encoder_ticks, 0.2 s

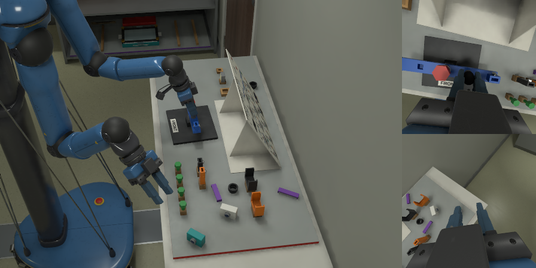R joints 41 -3 137 -1 -91 1, 390 -504 299, 50 -46 -73, -68 -73 0, 33. L joints -27 13 96 -8 -93 28, 533 16 149, 32 1 -95, 4 -100 1, 22. Torso joints 750. Base. Camera 387 -1350 1348, 9 71 -70, 99 -12 0
2518,2008,3610,2032,1014,2061,33,1743,2200,3137,1954,994,2364,22,750,0,0,2048

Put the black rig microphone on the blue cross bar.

2518,2009,3611,2032,1014,2060,33,1744,2201,3137,1955,988,2363,33,750,0,0,2048
